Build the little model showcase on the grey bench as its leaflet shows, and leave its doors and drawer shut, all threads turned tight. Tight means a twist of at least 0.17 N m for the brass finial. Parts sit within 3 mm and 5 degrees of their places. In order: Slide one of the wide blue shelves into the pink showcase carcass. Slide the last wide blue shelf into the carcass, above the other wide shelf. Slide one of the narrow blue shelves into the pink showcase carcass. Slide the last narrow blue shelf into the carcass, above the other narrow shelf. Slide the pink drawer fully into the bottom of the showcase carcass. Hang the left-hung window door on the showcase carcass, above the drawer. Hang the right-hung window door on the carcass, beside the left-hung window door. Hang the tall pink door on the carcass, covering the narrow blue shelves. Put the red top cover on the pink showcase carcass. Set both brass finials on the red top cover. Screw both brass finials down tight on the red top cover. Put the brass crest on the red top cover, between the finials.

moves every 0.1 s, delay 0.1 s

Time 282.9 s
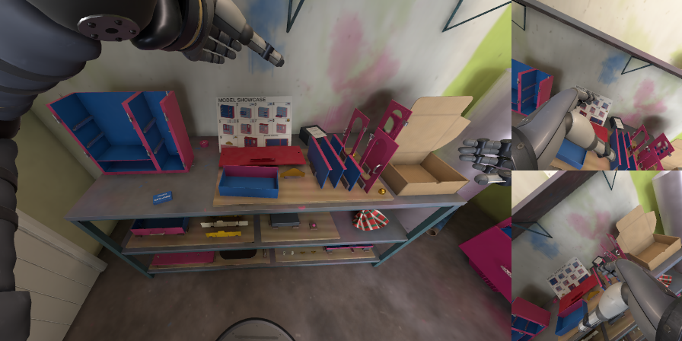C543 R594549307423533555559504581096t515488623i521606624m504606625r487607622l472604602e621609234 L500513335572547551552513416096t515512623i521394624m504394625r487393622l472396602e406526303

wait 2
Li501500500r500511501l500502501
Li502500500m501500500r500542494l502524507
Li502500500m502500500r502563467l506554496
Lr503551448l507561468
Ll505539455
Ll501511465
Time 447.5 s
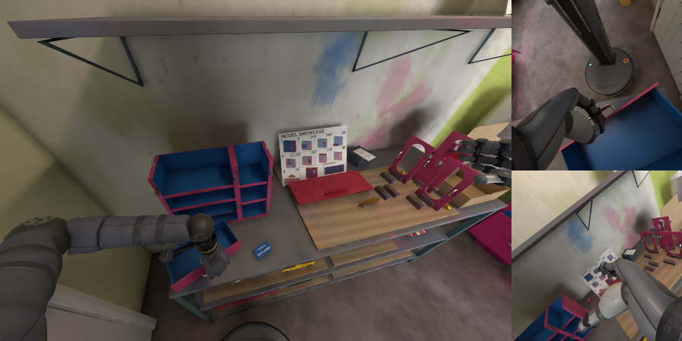C543 R594549307423533555559504581096t515488623i521606624m504606625r487607622l472604602e621609233 L460666306477590537455456578001t516466624i523450624m508449624r490457556l478458551e390589291

L496503509501518500500
L497503508501515500500
L497501506501512500500
L498500504501508500500
L499500502501505500500
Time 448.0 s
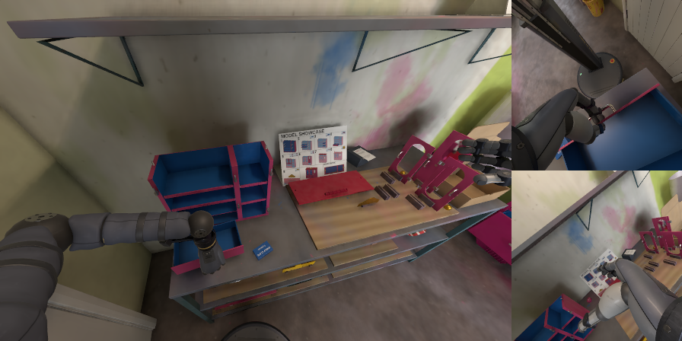C543 R594549307423533555559504581096t515488623i521606624m504606625r487607622l472604602e621609233 L458667311489590542476457587001t516465624i523450624m508449624r490457556l478458551e391588292

hold
L500498500
hold
L500498500502500500500
hold
hold
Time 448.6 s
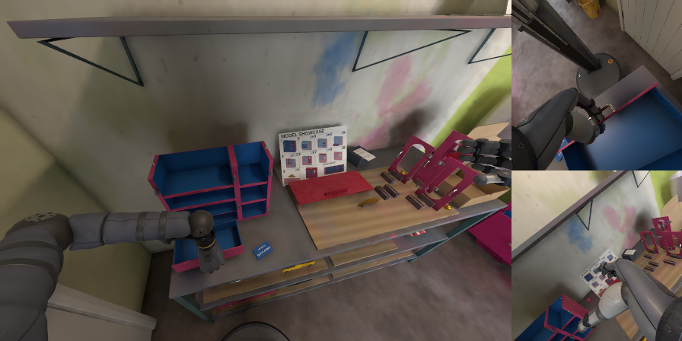C543 R594549307423533555559504581096t515488623i521606624m504606625r487607622l472604602e621609233 L458668311490590543477456587001t516466624i523450624m508449624r490457556l478458551e391588292

L501499502500499500500
L502499507500498500500e504497505
L503498512500497500500
L503498515500496500500
L502499515500497500500
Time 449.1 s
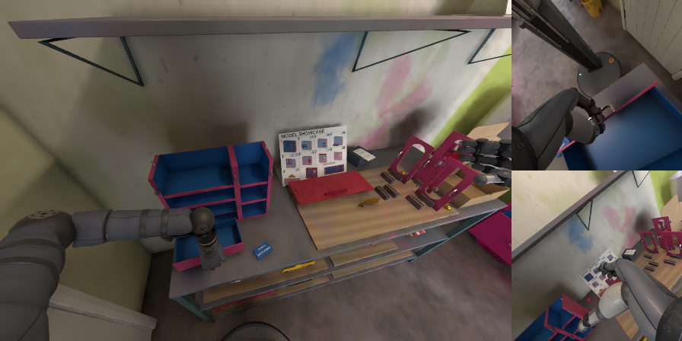C543 R594549307423533555559504581096t515488623i521606624m504606625r487607622l472604602e621609233 L459668315489591541474458587001t516466624i523449624m508449624r490457556l478458551e393587294

L500498513501498500500
L498498512
L498498511
L501498509
L504498507501501500500
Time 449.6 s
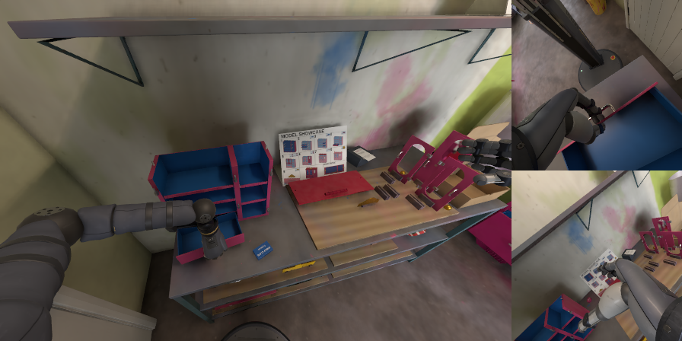C543 R594549307423533555559504581096t515488623i521606624m504606625r487607622l472604602e621609233 L459668322488591540471458586001t516466624i523449624m508449624r490457556l478458551e394587296

L503499506501503500500
L501498505501503500500
L497498504501504501500
L494498505501505501500
L492498508501504500500
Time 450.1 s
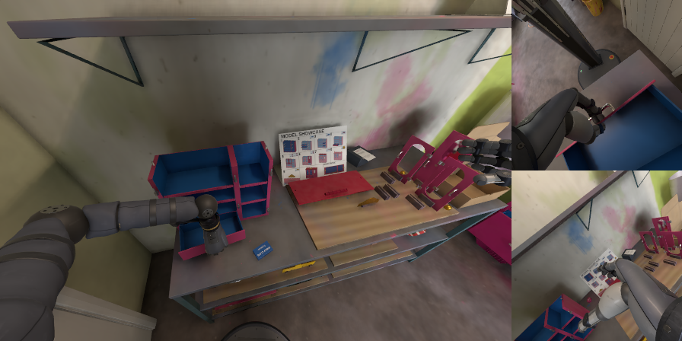C543 R594549307423533555559504581096t515488623i521606624m504606625r487607622l472604602e621609233 L459668325490591540477459588001t516465624i523449624m508449624r490457556l478458551e395587297

L491498512502503500500
L490498515502503501500
L490498517501503501500
L491499520
L492501522501501500500
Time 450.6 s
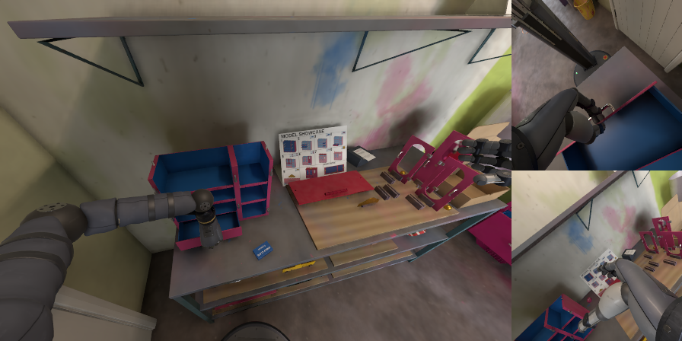C543 R594549307423533555559504581096t515488623i521606624m504606625r487607622l472604602e621609233 L454668333493591541482458589001t516466624i523449624m508449624r490457556l478458551e396585297

L494502520
L496502517
L497501512
L498501506
hold
